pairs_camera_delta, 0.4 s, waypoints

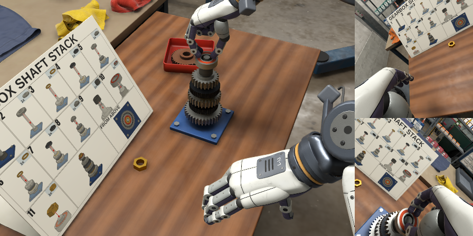R 66 -148 861, -1 73 69, -95 -22 22, 19, tips 16 30 123, 23 64 124, 6 65 124, -10 41 65, -21 39 59. L 111 139 591, 0 73 69, 99 11 -11, 96, tips 15 12 123, 21 -106 124, 4 -106 125, -13 -107 122, -28 -104 102. Base. Camera 1435, 0 -73 -69

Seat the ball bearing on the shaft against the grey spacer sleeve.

R: position x=+1 y=+17 z=+16 rotation rx=+0.0 ry=+0.2 rz=-0.1 grip=+11 thumb thumb_x=-1 thumb_y=-7 thumb_z=+2 index index_x=+1 index_y=+4 index_z=+1 middle middle_x=+1 middle_y=+4 middle_z=+2 ring ring_x=+0 ring_y=+0 ring_z=+1 little little_x=+0 little_y=+0 little_z=+1 | L: position x=+0 y=+0 z=+0
